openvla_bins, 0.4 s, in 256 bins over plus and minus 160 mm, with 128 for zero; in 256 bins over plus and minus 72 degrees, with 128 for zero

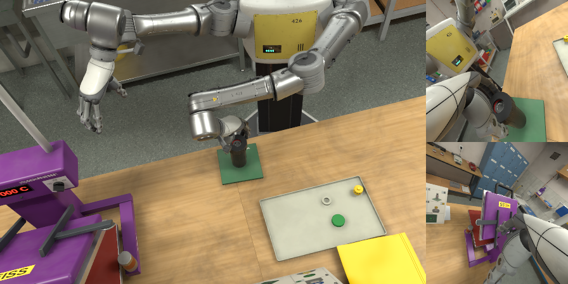R -265 -80 1073, 12 54 83, -54 74 -41, 104, tips 9 -10 133, 25 112 135, 7 113 135, -11 113 131. L 79 3 1403, 12 54 83, -67 66 -34, 70, tips 11 -7 134, 26 -93 136, 7 -93 136, -11 -46 62. Camera 1321, -12 -54 -83

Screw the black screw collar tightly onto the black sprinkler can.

128 128 128 128 128 128 255 128 128 128 128 128 128 128 128 128 128 128 128 128 128 128 120 92 73 191 128 128 128 127 128 128 128 127 128 128 130 133
